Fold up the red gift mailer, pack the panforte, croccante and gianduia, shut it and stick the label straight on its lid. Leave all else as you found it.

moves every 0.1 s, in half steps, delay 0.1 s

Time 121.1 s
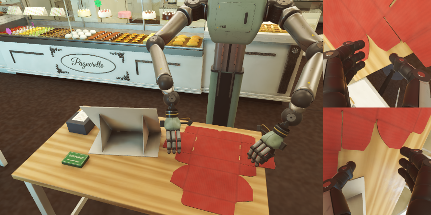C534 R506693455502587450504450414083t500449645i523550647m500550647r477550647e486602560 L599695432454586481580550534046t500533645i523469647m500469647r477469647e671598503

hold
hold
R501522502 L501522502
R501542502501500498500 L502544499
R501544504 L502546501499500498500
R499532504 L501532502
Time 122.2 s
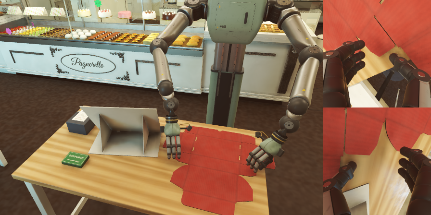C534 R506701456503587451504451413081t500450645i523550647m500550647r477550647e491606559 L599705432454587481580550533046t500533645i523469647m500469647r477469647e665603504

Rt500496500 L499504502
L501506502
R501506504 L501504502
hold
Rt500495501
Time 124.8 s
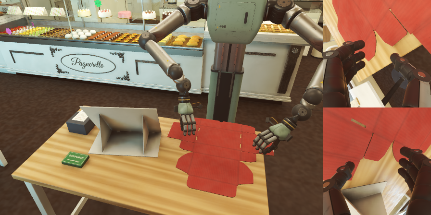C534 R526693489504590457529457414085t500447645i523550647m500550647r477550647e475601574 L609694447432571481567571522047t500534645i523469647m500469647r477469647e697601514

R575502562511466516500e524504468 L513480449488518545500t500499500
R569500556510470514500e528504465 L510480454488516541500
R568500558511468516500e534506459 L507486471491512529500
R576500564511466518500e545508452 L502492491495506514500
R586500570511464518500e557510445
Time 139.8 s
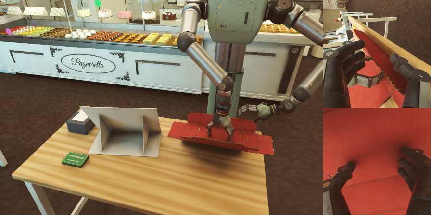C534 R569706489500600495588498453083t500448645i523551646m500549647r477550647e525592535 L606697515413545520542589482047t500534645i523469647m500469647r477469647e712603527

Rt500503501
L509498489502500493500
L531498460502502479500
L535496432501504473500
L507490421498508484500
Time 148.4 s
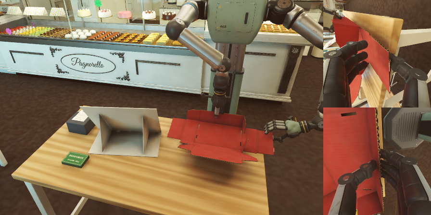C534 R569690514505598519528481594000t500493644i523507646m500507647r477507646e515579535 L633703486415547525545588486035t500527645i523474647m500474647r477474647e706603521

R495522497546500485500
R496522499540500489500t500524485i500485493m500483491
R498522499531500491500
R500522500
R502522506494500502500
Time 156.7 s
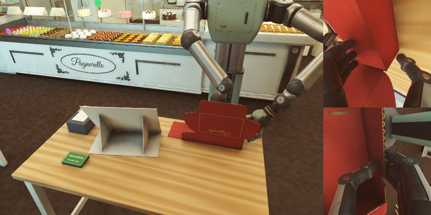C534 R569698513514587547526451584000t500494643i523508646m500508647r477508647e530589533 L596693479437577499564552444074t500547645i523453647m500455647r477456647e694588508

L496502524528476465500t500494500i500512500m500511500r500512500
L494504522522480459500t500493500i500512500m500511500r500506500
L493510521514486453500t500491500i500511500m500505500r500505500e403478465
L493518512501492450500t500490500i500505500m500504500r500504500
L494528508492496450500t500497500i500501500m500501500r500501500
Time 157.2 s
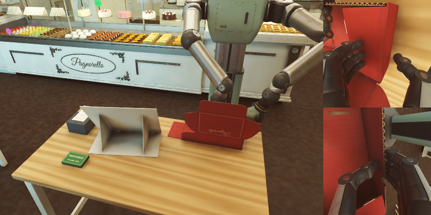C534 R569698513514587547526451584000t500494643i523508646m500508647r477508647e530589533 L595694485465593508589536470053t500540646i523468647m500469647r477469647e679583501

L497538505490498455500t500497499i500502499m500504499r500502499
L498542501488500464500m500503499r500502499
L500528500492500477500t500495498i500505499m500506499r500506499
Lt500496499i500504500
Lm500505500
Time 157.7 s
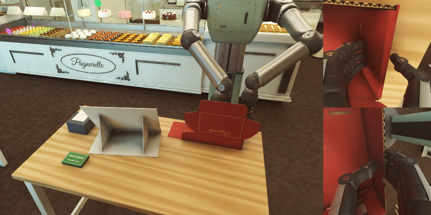C534 R569698513514587547525451584000t500494643i523508646m500508647r477508647e530589533 L595703486500600500596500471042t500533644i523472646m500473646r477473646e653585498

Lt500497500i500503500m500504500r500504500
Li500503500m500504500r500504500
Lt500497500i500503500m500505500r500504500
Lt500500501i500497500m500497500r500497500
Lt500500501m500495500r500495500
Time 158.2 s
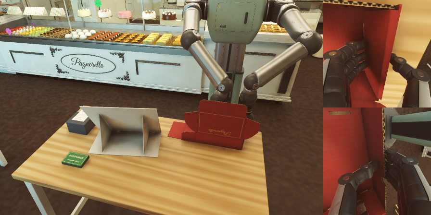C534 R569698513514587547526451584000t500494643i523508646m500508647r477508647e530589533 L595703486500600500596500471036t500530644i523475646m500475647r477475646e653585498

hold
Lm500497500r500497500
Li500500501
L501502502501500502500t500497500i500499500r500503500
L502502501501500504500t500495500r500505500
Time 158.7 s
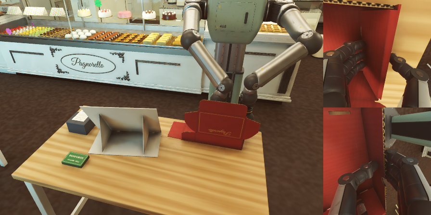C534 R569698513514587547526451584000t500494643i523508646m500508647r477508647e530589533 L595703486500600500596500471042t500530645i523471646m500470647r477470646e653585498

L504502501501500504500t500495500r500499500
L506502500501500504500t500495500r500499500
L506500498501500504500t500495500
L506500498501500504500t500495500
L504500501502500506500t500495500i500500501
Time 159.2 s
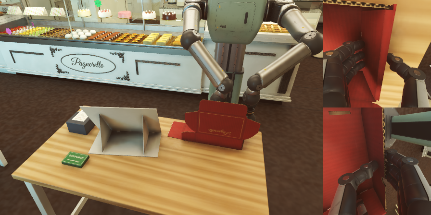C534 R569698513514587547526451584000t500494643i523508646m500508647r477508647e530589533 L596703486496600501596504471037t500523645i523469646m500469647r477469647e657585498

L504502501502500506500t500495500
L506502498501500504500t500495500r500501500
L506500498501500504500t500495500m500501500
L504500499502500506500t500495500i500501499r500501500
L504500501502500506500t500495500i500501499
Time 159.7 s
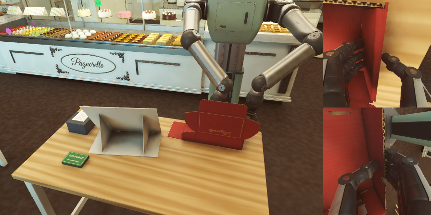C534 R569698513514587547526451584000t500494643i523508646m500508647r477508647e530589533 L597704485491600502595509471030t500517645i523468647m500468647r477468647e661586498

L506500500502500506500t500495500
L506500498502500508500t500495500
L504500499503500510500t500495500
L502500499503500512500t500499500
L502500499504500513500t500491495i500507499m500507498r500507498
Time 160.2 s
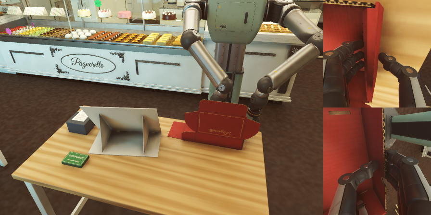C534 R569698513514587547526451584000t500494643i523508646m500508647r477508647e530589533 L599704485485599505594516471025t500510645i523468647m500468647r477468647e667587499

L502500501504500513500t500481489i500513497m500514497r500514497e524500504
L501500502504500513500t500475484i500517496m500517496r500517496
L498498501504500515500
L500498500504500515500t500477486m500515496r500515496
L498498501504500515500i500513497
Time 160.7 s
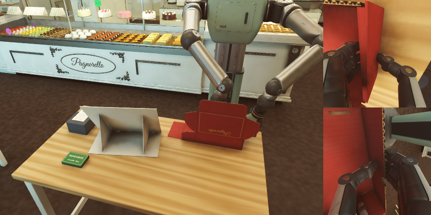C534 R569698513514587547526451583000t500494643i523508646m500508647r477508647e530589533 L599705485473596508592529472015t500506642i523473646m500473646r477473646e674588501

Rt500516493r500478488 L498498501504500515500t500478487
L497498503505500517500
L497498503504500513500
hold
Lt500480488i500510497m500511497r500511497
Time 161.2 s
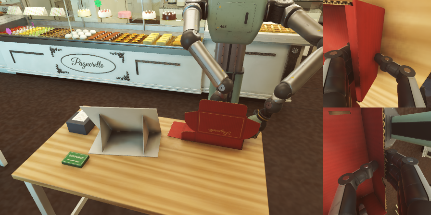C534 R569698513514587547526451583000t500494643i523508646m500508647r477508647e530589533 L600706485460591512587542474007t500503641i523478645m500477645r477477645e681590503

hold
hold
L491496505496500485500
L489498505491500469500
L489498505490502463500
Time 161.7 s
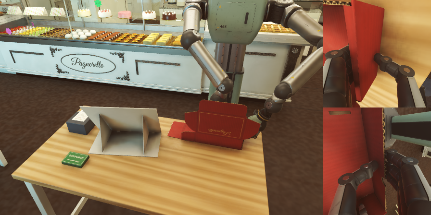C534 R569698513514587547526451583000t500494643i523508646m500508647r477508647e530589533 L600706484467594510590535473005t500502642i523479645m500479645r477479645e676589501

L489500505489500461500t500479488i500509498r500510498
L489502505487500462500r500509498
L491502505488500466500m500509498
L491508505494500477500r500510497e431500498
L493514504e461504500
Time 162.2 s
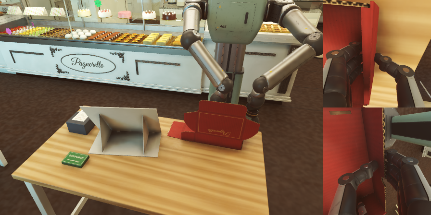C534 R568698513514587547526451584000t500494643i523508646m500508647r477508647e530589533 L599705485495600501596505471004t500502642i523480645m500480645r477480645e659586498

L495520504
L495524504t500478486
hold
hold
hold
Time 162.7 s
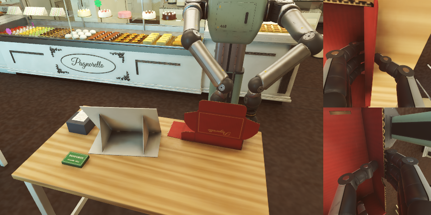C534 R568698513514588546526452584000t500494643i523508646m500508647r477508647e530589533 L599706484499600500596501471003t500501641i523480645m500480645r477480645e656586498

Lt500489494i500505499m500505499r500505499
L493516506t500501500i500501500m500501500r500501500
Li500499500m500499500r500499500
L495510505
L495500505t500499499i500498500m500498500r500498500
L497496505t500499499i500498500
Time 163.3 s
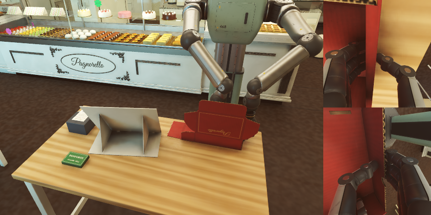C534 R568698513514587547526451583000t500494643i523508646m500508647r477508647e530589533 L599708485499600500596501471008t500505643i523479645m500479645r477479645e655587499

L497494503t500503499i500495500m500495500r500495500
Rm500477486 L497488503t500512501i500493501m500493501r500493501
L495452505t500519501
L497414505t500520501
L513406501501500502500t500511502i500499501m500499501r500499501
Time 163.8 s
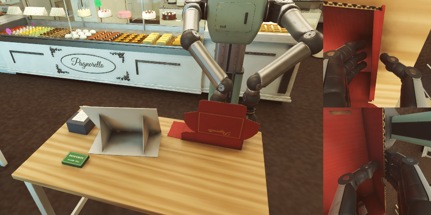C534 R568698513514587547526451583000t500494643i523508646m500508646r477508647e530589533 L598700485499600500596501471028t500518644i523472646m500472646r477472646e656585498

L530420496502500506500t500504501i500501501m500501501r500501501e551448496
L524456497i500502500m500502500
L508486500i500503500m500503500r500503500
Li500503500m500503500r500503500
Li500503500m500503500r500503500
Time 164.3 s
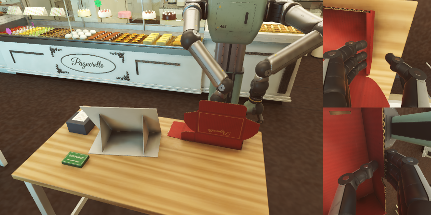C534 R568698513514587547526451584000t500494643i523508646m500508646r477508647e530589533 L602687484496600501596504471033t500525645i523474647m500474647r477473647e666574497

Li500503500m500503500r500503500
hold
L502500501
L502502501
hold
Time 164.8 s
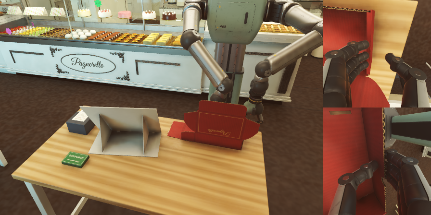C534 R568698513514587547526451584000t500494643i523508646m500508646r477508647e530589533 L602687484497600501596504471030t500525645i523477647m500477647r477477647e665574497

hold
hold
L499508502
L499516502
L499518502
L498514501
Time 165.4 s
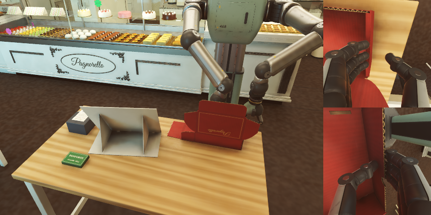C534 R568698513514587547526451584000t500494643i523508646m500508646r477508647e530589533 L602689485497600501596503471030t500525645i523477647m500477647r477477647e665575497

hold
L500510500500500500500
hold
Li500498501m500498501
Lr500498501
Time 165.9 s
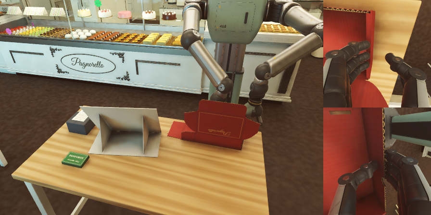C534 R568698513514587546526452584000t500494643i523508646m500508646r477508646e530589533 L602690485495600501595505470029t500525645i523478646m500478646r477478646e665576497

L502510499m500497501
L502516499i500497501
L502522499i500497501r500497501
L502526499i500497502m500497502r500497502
L504526499m500496502
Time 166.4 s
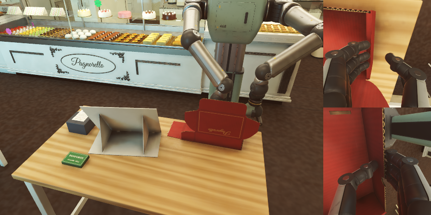C534 R568698513514588546526452584000t500494643i523508646m500508646r477508646e530589533 L601690485495600501595505470029t500525645i523478645m500478646r477478646e665577497

L504526499i500496503r500496502
Li500495503m500495503
Lm500494503r500495503
Li500494503r500494503
Rt500509496i500489495m500486493r500488494 L504508499m500493503
R499508504t500501500i500499500m500499500r500499500 L504470501i500493503m500493503r500493503
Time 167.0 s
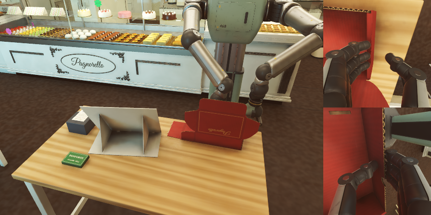C534 R568698514514588546526452584000t500494643i523508646m500508646r477508646e531589533 L601690485494600502595506470028t500525645i523479646m500479646r477479646e666577498

R499506504t500499500i500501500m500501500r500501500 L501450502m500494502
R500504506 L499462502i500501499m500501499r500501499
R500500506t500498500i500499499m500499499r500499499 Li500504498m500504498r500504498
R500498506t500498500i500500499m500500499r500500499 L501494504
R499498504t500495500i500503499m500503499r500503499
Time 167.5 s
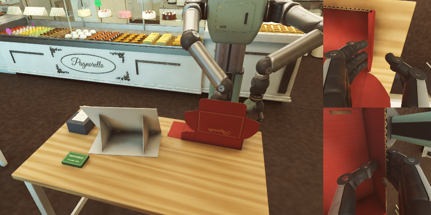C534 R568698513514587547526451583000t500493643i523511647m500511647r477510647e530589533 L602684484496600501595504471032t500525645i523475647m500475647r477475647e667573497

R499496504t500489501i500508499m500508499r500509499
R499482504494500502500t500483502i500511500m500511500r500511500
R500454506483500505500t500484502i500512501m500512501r500512501
R500430506473500507500t500486501i500512501m500511501r500511501e429436505
R500420506469500509500t500489500i500510500m500510500r500510500
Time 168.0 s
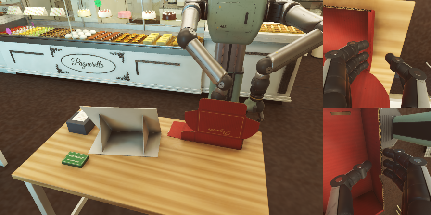C534 R569694514512590542526457586024t500478644i523521646m500521647r477521647e523585534 L602683484496600501596504471031t500525645i523477646m500476647r477477647e667573497

R485436504476510503500t500493500
R454462498488532487500
R428486493499548473500m500502500 L494502508500512500500
R416494490502552468500 L479502522499534498500e472490497
R414494490500554469500 L472500535499552498500
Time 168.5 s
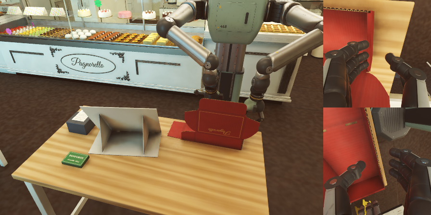C534 R560680513523595522544470585044t500468645i523531646m500530647r477530647e497576544 L602683485496600501594504467031t500525645i523477646m500476647r477477647e667573497

R417494494500554469500 L473500538500558500500
R422494497500554469500 L477504537500560500500
R423490492498554471500 L477502536500560500500
R423494490498554471500 L477502536500558500500
R425498485498552469500 L476502534500556500500e458488499
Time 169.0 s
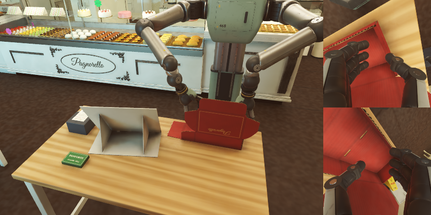C534 R536677509558582498571452552045t500468645i523531646m500531647r477531647e468583576 L594684495498600503560503420031t500525645i523477646m500476647r477477647e656570497

R428510472490548470500 L474502534500558500500
R441530452479534475500 L475502536500558500500
R455546434472522483500 L477502536500558500500
R468556422468516488500 L478502533500558500500
R482548434473510491500 L478502533500558500500
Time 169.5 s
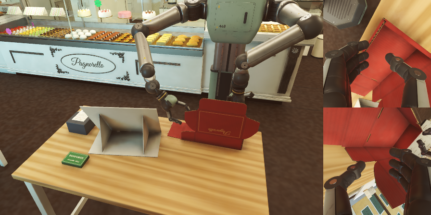C534 R520683498569565468572440535045t500468645i523531646m500531647r477531647e465593586 L587685504500600503514503401031t500525645i523477646m500476647r477477647e647567497

R494526471484504496500 L477502536500558500500e451490509
R502504493e506504490 L482502532500548500500e461488509
Re502494491 L491498519500524500500
hold
hold
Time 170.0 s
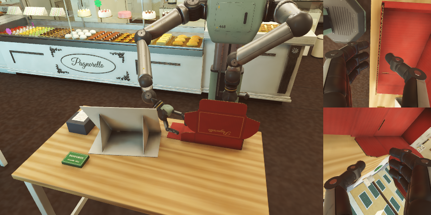C534 R517689489570557457571442540045t500468645i523531646m500531647r477531647e469599584 L581685511501600503470503405031t500525645i523477646m500476647r477477647e637565499

hold
hold
hold
R504498501
hold
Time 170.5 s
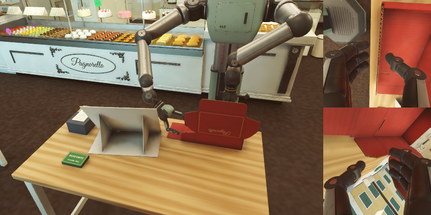C534 R518689489570557457571442540045t500468645i523531646m500531647r477531647e469599584 L581685511501600503471503405031t500525645i523477646m500476647r477477647e637565499

hold
hold
L503526497501496502500t500497500i500503500m500503500r500503500
L500550494501492502500t500496500i500505500m500505500r500505500e500550500
L501560496t500496500r500505500e504568501
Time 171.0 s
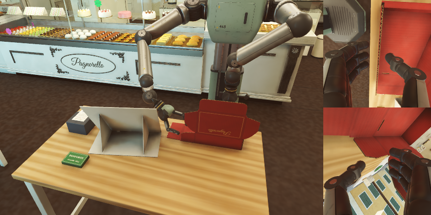C534 R518689489570557457571442540045t500468645i523531646m500531647r477531647e469599583 L581688511501600503472503404030t500524645i523477646m500477647r477477647e637567499

L502552499t500496500i500505500m500505500r500505500
L502532501t500496500i500505500m500505500r500505500
R502496501 L501508502t500496500i500505500m500505500r500505500
Lt500496500i500505500m500505500r500505500
Lt500496500i500505500m500505500r500505500
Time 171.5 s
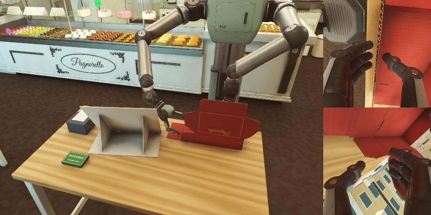C534 R518689488570557457571442540045t500468645i523531646m500531647r477531647e469599583 L581699510501600504474504404017t500519645i523485647m500484647r477485647e637577499

Lt500496500i500505500m500505500r500505500
Lt500496500i500505500m500505500r500505500
L504498499t500496500i500505500m500505500r500505500
Lt500496500i500505500m500505500r500505500
Lt500496500i500505500m500505500r500504500
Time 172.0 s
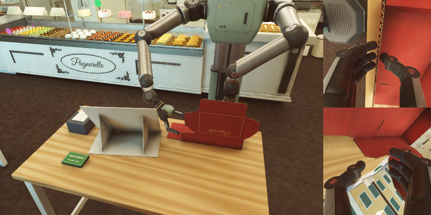C534 R518689488570557457571442540045t500468645i523531646m500531647r477531647e469599583 L581699510501600503474503404004t500513645i523491647m500491647r477492647e637577499

L502498501t500496500
Lt500491496i500505498m500505498r500506498
Lt500481489i500510494m500510494r500511494
R512506499500496500500 L502502499508500498500t500473483i500515492m500515492r500515492
R528518494500486500500 L501508498523500494500
R537526492502480501500 L501508498525500493500r500515493
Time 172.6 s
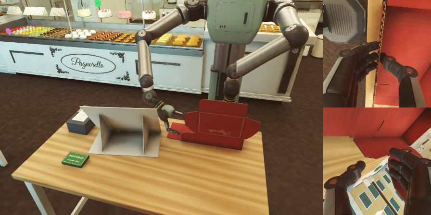C534 R519690488571557458571442541045t500468645i523531646m500531647r477531647e470600582 L581699510501600506474506404000t500510644i523495646m500495646r477495646e637578499

R540530489502480501500 Li500515493m500515493
R538524510500478500500 Lt500476486
R535512553500472500500
R543504573500476500500
R565504563
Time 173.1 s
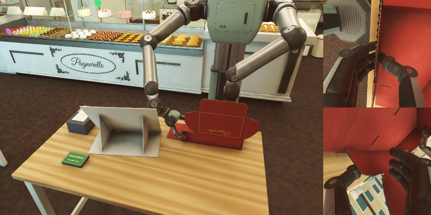C534 R529696492578557475560442555045t500467645i523531646m500531647r477531647e476602572 L581699510504598517474518405000t500509643i523495646m500495646r477495647e636579500

R580504534504504501500
R581500499509518504500
R566498478514530505500
R552496469518538503500
R537496463519540503500
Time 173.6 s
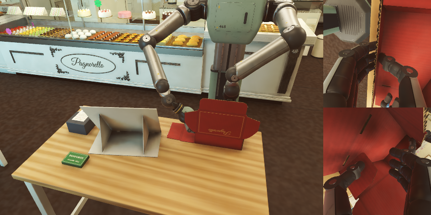C534 R547697498574561472566440546046t500467645i523531646m500531647r477531647e475605577 L581699510504598517474517405000t500509643i523495646m500495646r477495647e636579500

R532496450519542503500e521510478
R523496456515534502500
R513496478 Lr500516492
R489490511503496497500
R460472542503482489500
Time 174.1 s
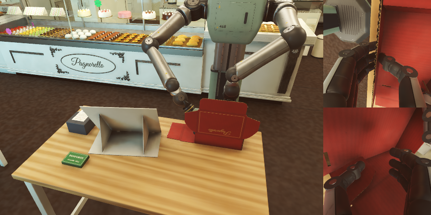C534 R554697487563567461576437515045t500467645i523531646m500531647r477531647e479608574 L581699510504598517474517405000t500509643i523495646m500495646r477495647e636579500

R438460563505476482500
R432460571509478479500
R434472568517490481500
R432490562529508484500
R434504562536520486500
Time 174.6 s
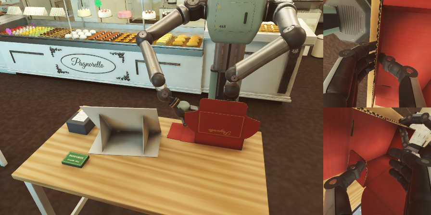C534 R539689503577559476563425519045t500467645i523531646m500531647r477531647e470600583 L581699510504598517474517405000t500509643i523495646m500495646r477495646e636579500

R443514565538524487500
R463516575530520490500
R491516588517512495500e481492557
R523518583508506498500e486494547
R548516555
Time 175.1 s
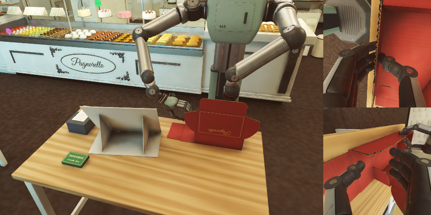C534 R527692523579558479556418486045t500467645i523531646m500531647r477531647e464598598 L581699510504598517474517405000t500509643i523495646m500495646r477495646e636579500

R552514508
R536508451
R525504416
R528500405502500499500
R544498413508506498500
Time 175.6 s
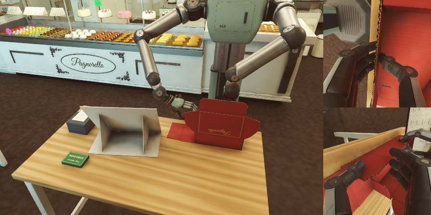C534 R536696520579557479555418485045t500467645i523531646m500531647r477531647e467603593 L581699510504598517474517405000t500509643i523495646m500495646r477495646e636579500

R569498433515514496500
R585498468525516491500 Lt500477487i500517491m500516492
R585500508531514485500
R567500523527510484500
R530500517
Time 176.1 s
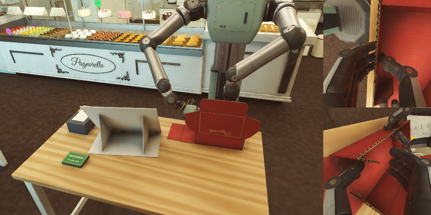C534 R556696508582554482545419462046t500467645i523531646m500531647r477531647e477612581 L581699510504598517474517405000t500509643i523495646m500495646r477495646e636579500

R508498506
hold
hold
R463488502488494503500t500503500i500497500m500496500r500497500
R426478502475488507500t500505500i500496500m500495500r500495500e470462512
